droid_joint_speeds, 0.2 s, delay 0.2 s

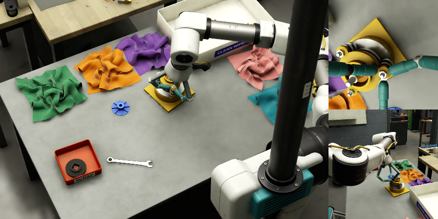R joints 83 35 -78 97 -118 89 112, 613 -89 56, 21 -6 -98, -60 78 -18, 19, tips 0 -16 167, 14 8 167, -14 9 168. Torso joints 196. Base. Camera -283 482 1468, 49 -30 -82, -45 -89 6

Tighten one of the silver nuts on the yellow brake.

[0.00, 0.00, 0.00, 0.00, 0.00, 0.00, 0.00, 0.94, 0.000, 0.017, 0.004, -0.016, -0.015, 0.004, 0.021, -0.015, -0.001, 0.000, 0.000, 0.000, 0.00]
